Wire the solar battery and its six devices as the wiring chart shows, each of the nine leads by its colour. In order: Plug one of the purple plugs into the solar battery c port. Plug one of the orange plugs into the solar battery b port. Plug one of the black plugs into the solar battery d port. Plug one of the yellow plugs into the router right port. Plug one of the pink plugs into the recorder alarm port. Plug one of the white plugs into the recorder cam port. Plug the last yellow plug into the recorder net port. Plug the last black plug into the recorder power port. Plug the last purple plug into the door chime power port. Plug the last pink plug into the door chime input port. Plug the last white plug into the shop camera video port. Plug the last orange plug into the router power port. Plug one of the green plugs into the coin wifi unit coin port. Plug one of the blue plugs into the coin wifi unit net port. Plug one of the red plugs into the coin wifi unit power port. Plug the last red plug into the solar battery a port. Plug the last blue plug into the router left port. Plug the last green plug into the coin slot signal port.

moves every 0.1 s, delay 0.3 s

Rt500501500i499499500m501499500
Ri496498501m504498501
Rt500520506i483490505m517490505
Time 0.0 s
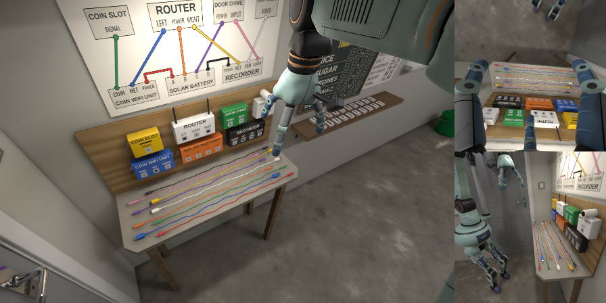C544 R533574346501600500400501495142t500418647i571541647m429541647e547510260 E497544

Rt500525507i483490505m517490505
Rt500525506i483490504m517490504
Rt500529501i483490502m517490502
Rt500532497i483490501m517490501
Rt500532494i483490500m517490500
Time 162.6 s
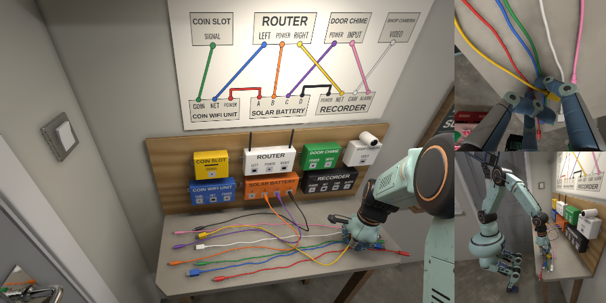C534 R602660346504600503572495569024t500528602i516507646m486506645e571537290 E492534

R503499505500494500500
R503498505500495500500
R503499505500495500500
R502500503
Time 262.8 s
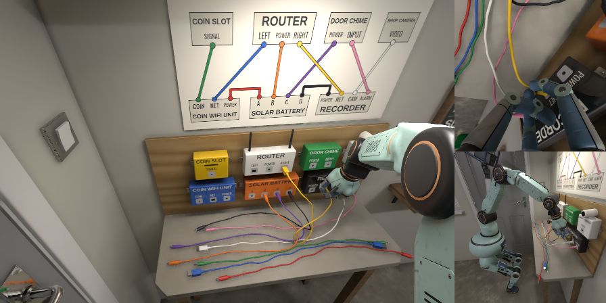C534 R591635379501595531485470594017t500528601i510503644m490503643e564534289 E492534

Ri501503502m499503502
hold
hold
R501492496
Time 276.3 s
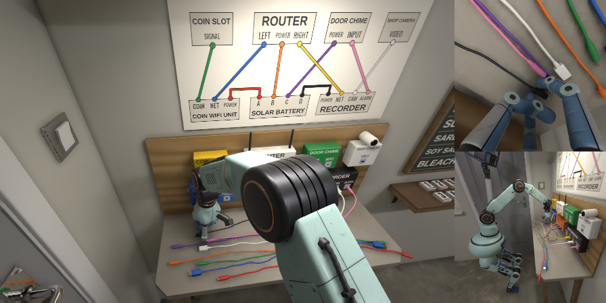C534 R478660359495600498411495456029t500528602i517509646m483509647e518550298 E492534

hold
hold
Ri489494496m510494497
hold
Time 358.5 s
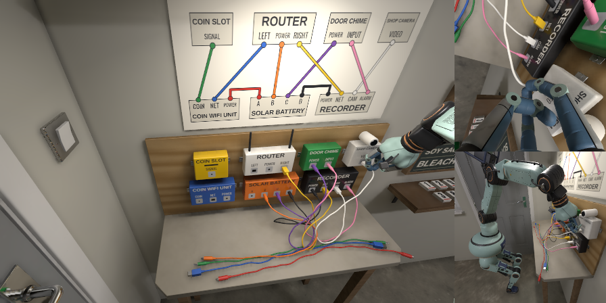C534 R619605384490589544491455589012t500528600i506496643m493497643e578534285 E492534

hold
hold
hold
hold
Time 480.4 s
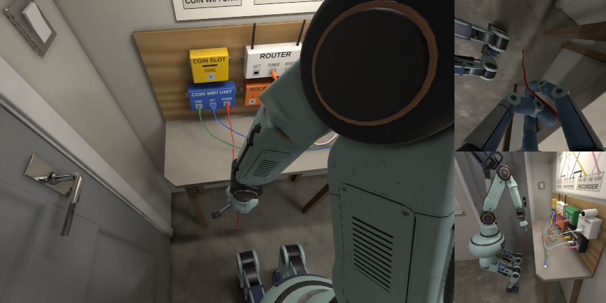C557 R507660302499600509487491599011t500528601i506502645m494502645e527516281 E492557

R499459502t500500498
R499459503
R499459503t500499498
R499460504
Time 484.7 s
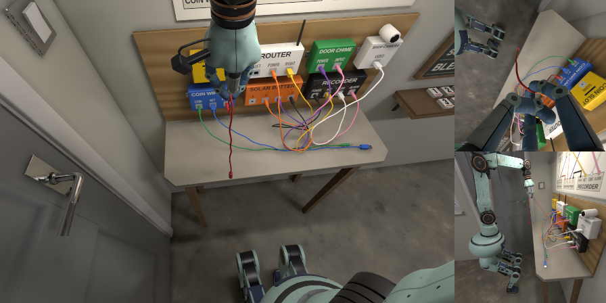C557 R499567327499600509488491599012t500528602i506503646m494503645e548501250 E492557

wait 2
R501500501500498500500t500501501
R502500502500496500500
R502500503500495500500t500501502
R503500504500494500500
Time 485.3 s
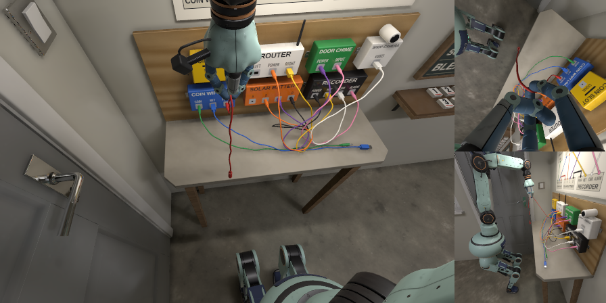C557 R499567327499600509487491599011t500527600i506503646m494503645e548501250 E492557

R503500504500494500500
R503501504500494500500t500499498
R503501503500494500500
R503500503500494500500
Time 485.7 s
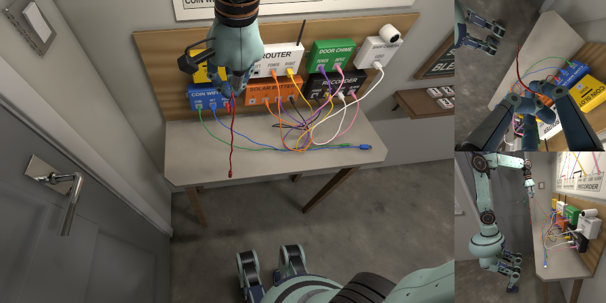C557 R500567329499600508479492597012t500528602i506503646m494503645e548501250 E492557

R503500504500494500500
R503501504500494500500
R503501504500493500500
R503500504500493500500t500501501
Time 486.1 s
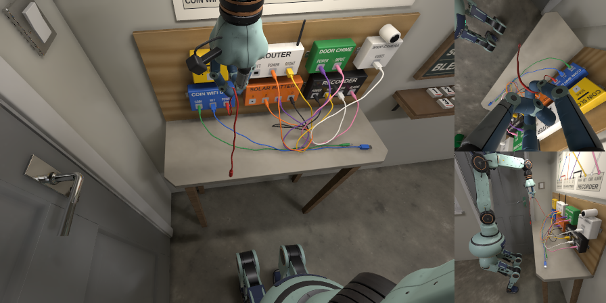C557 R501567330498600508470492595011t500528600i506503646m494503645e548502251 E492557

R503500504501494500500t500501502
R503501503501494500500
R503501503500494500500
R503500504500494500500t500499498
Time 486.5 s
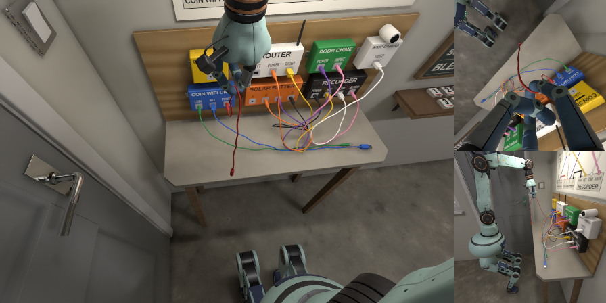C557 R503568332497600508461492592011t500528601i506503645m494503645e547502252 E492557

R503500504500494500500
R503501504500494500500
R503501504500494500500
R503500504500493500500
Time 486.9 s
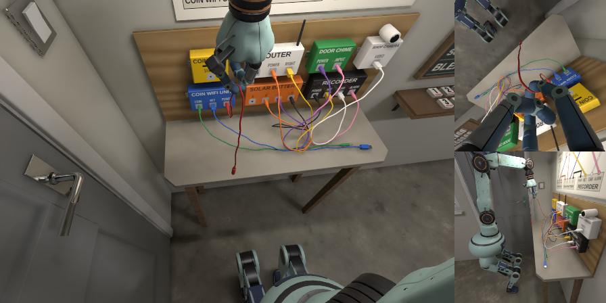C557 R504568333496600508453491588011t500528601i506503645m494503645e547502252 E492557

R503500504500493500500t500500501
R503501504500494500500
R503501504500494500500t500501502
R503500503500494500500
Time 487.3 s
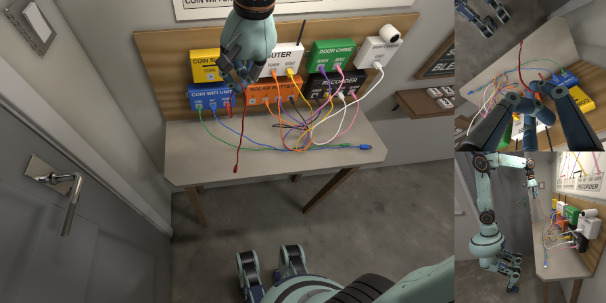C557 R505568335495600507444491582011t500527600i506503645m494503645e547502253 E492557

R503500503500494500500
R503501504500493500500t500500498
R503501504500493500500
R503500504500494500500t500499498
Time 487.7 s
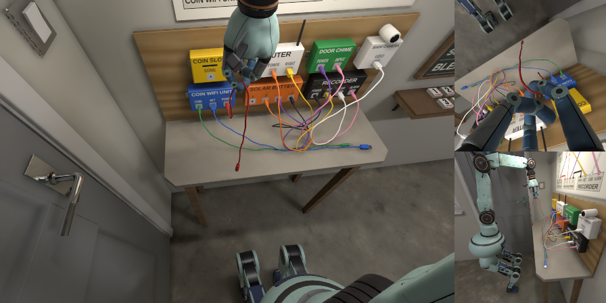C557 R507568337495600507437491577012t500528602i506503645m494503645e546502254 E492557

R503500504500494500500
R503501504500494500500
R503501504500494500500t500500501
R503501503501494500500
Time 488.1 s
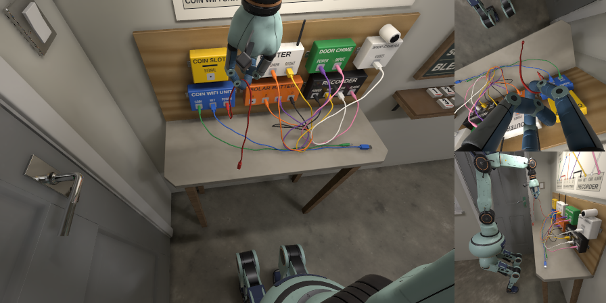C557 R508569338494600506429491570011t500528600i506503645m494503645e546503255 E492557

R502500503501494500500t500501502
R502500504500493500500t500501502
R503501504500493500500
R503501504500494500500t500499498
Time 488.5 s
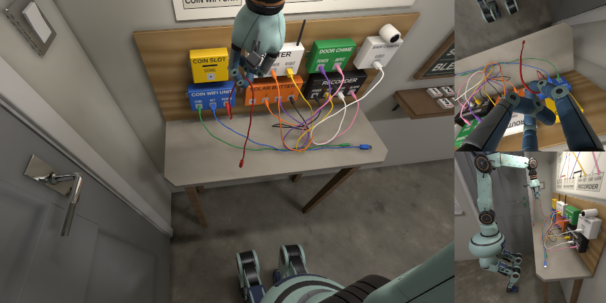C557 R509569340493600506423491563011t500528600i506503645m494502645e546503256 E492557

R503500503500494500500
R503500504500494500500
R503502504500494500500
R502504503500494500500
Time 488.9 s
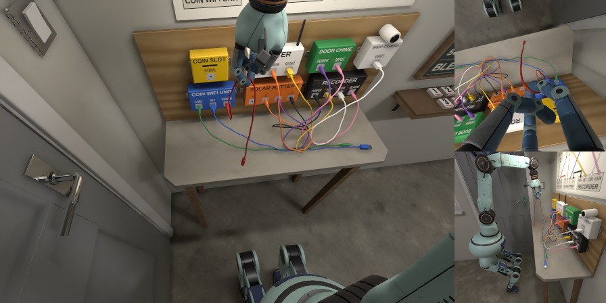C557 R510569342493600505417491555011t500528601i506503645m494502645e545503257 E492557

R500507502500494500500t500500501
R498509501500495500500
R497511500500496500500t500501502
R497512500500496500500t500501502
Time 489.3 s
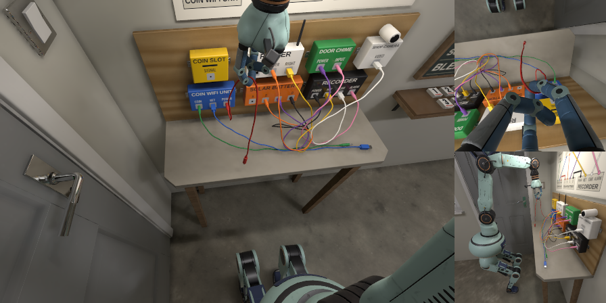C557 R511570343492600504412491547011t500527600i506503645m494502645e545504259 E492557

R495514500500496500500
R492515499500496500500t500500498
R489516498500496500500t500499497
R486517498
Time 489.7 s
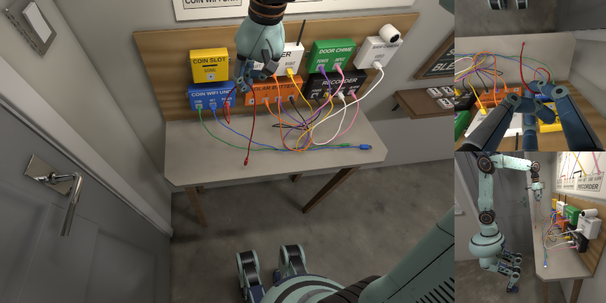C557 R510575343492600503409491541011t500528602i506503645m494502645e545504260 E492557

R485517498500498500500
R484517497500497500500t500500501
R483518497
R482517497500498501500
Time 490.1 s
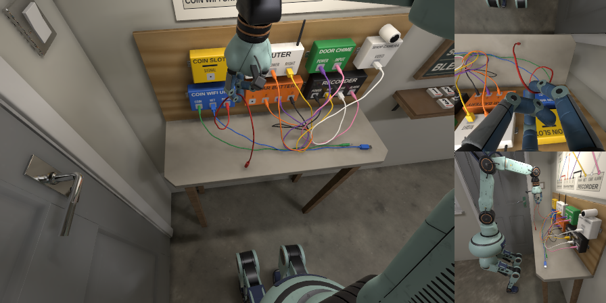C557 R504583343492600503408491537011t500528599i506502645m494502645e543505262 E492557

R483517497501497501500t500501502
R484517497
R485515498500498500500
R486513498t500499498
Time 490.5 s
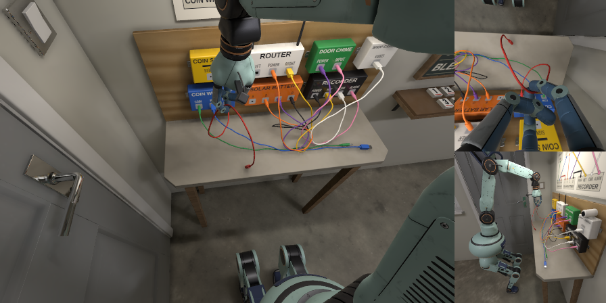C557 R497590341492600503406491533011t500528601i507502646m494502645e541506265 E492557

R492508499500499500500
hold
hold
hold
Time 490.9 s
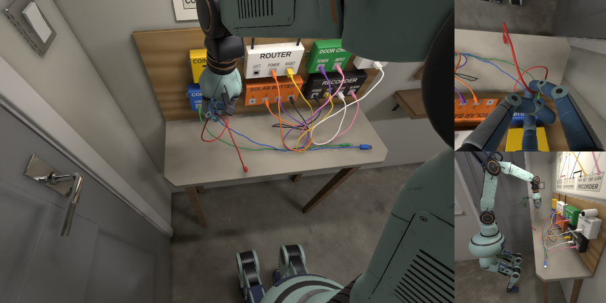C557 R491597340492600503405491531012t500528601i507502646m494502645e538507267 E492557

hold
Rt500501501
Rt500501502
Rt500501502
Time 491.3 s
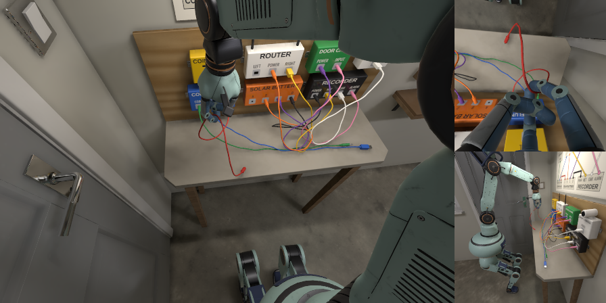C557 R491597340492600503405491531011t500527600i507502646m494502645e538507268 E492557

Rt500500501
R498500500t500499498
R491501502500501500500
R483502504500502500500
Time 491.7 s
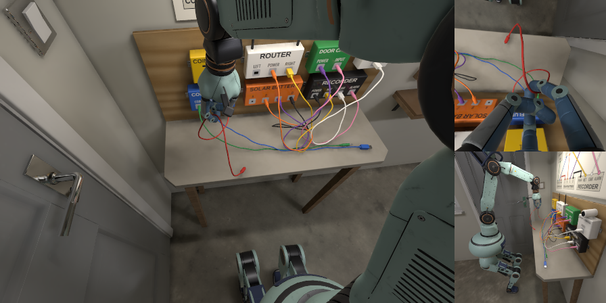C557 R491597340492600503405491531012t500528602i507502646m494502645e538507268 E492557

R477503505500502500500
R473504505500503500500
R472504506500503501500
R473504506500503501500t500501502
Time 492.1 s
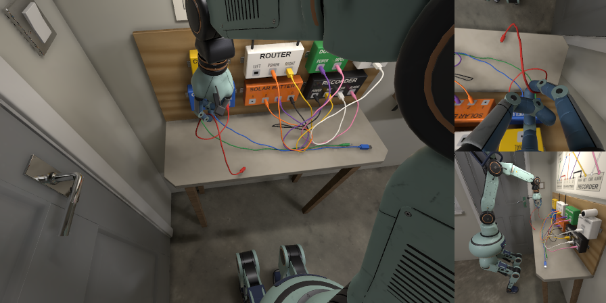C557 R485597341492600503406491532011t500527600i507502646m494502645e536508270 E492557

R474507506500503500500
R474510506500504500500t500501502
R476513505500505501500
R480517504500506501500t500499498
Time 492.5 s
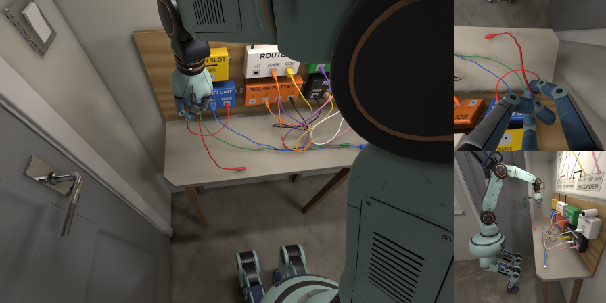C557 R473599344492600503407491537012t500528601i507502646m494502645e530512275 E492557

R483521503500506500500
R484523503500506500500
R485523503501506501500
R486524502501507501500
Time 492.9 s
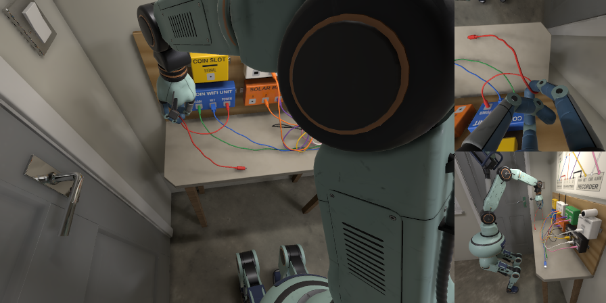C557 R464606346492600503411491544012t500528601i507502646m494502645e523517280 E492557

R487524502500507500500
R488525502500507500500t500501501
R490525502500507500500t500501502
R493524502500508500500
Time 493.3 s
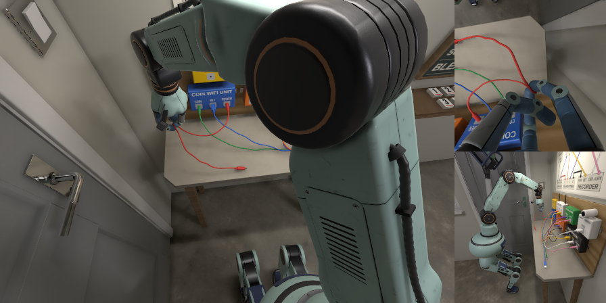C557 R457616347492600504415491552011t500527600i507502646m494502645e518522284 E492557

R496523502500508500500
R498524502500508500500t500499498
R499524501500508500500
R499523501501508501500
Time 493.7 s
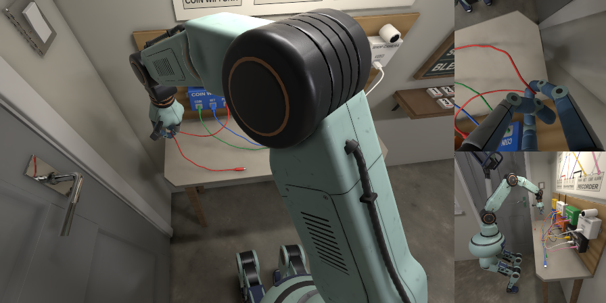C557 R453627348493600505422492562012t500528602i506502645m494502645e513528288 E492557

R500521501501507501500
R500518501500506500500
R500510501
Rt500501501
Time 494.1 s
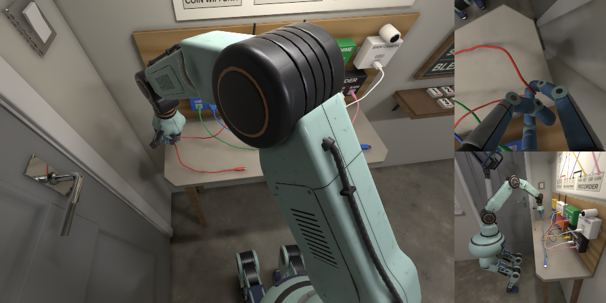C557 R453637349493600506430491571011t500527600i506502645m494502645e510532291 E492557

Rt500501502
Rt500501502
R500501500
R501506501t500499498
